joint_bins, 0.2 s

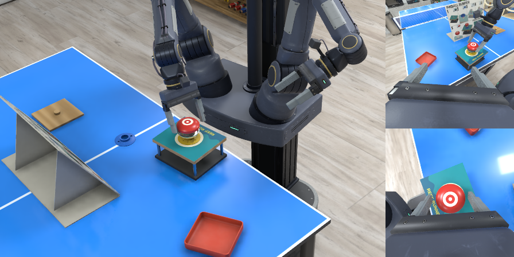R joints -37 30 -1 97 -2 45 145, 429 80 194, 13 38 -91, 95 -32 0, 90. L joints 51 -22 -8 113 48 82 63, 307 351 335, 71 -50 -49, -64 -76 -15, 110. Torso joints 430. Camera 1519 1128 1313, -58 -55 -60, -65 76 -7

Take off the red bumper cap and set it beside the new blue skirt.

128 129 128 129 128 126 127 209 128 128 128 128 128 128 128 255 128
